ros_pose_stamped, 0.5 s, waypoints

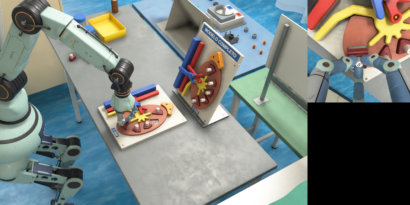R 403 -205 62, -3 -2 -100, 58 -82 0, 7, tips 0 -11 146, 11 6 145, -10 6 146. Base. Camera 344 -1094 1104, 14 67 -73, 98 -20 0
pose: {position: {x: 0.4034, y: -0.2053, z: 0.0618}, orientation: {x: 0.953, y: 0.302, z: -0.019, w: 0.004}}
gripper: {position: 0.0074}
thumb: {thumb_x: 0.0000, thumb_y: -0.0112, thumb_z: 0.1456}
index: {index_x: 0.0107, index_y: 0.0060, index_z: 0.1452}
middle: {middle_x: -0.0102, middle_y: 0.0057, middle_z: 0.1461}
base: {forward: 0.0000, left: 0.0000, turn_left: 0.000}

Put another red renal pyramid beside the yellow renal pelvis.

pose: {position: {x: 0.4049, y: -0.2045, z: 0.0492}, orientation: {x: 0.951, y: 0.309, z: -0.019, w: 0.006}}
gripper: {position: 0.0000}
thumb: {thumb_x: 0.0000, thumb_y: -0.0004, thumb_z: 0.1397}
index: {index_x: -0.0021, index_y: -0.0009, index_z: 0.1373}
middle: {middle_x: 0.0048, middle_y: -0.0032, middle_z: 0.1371}
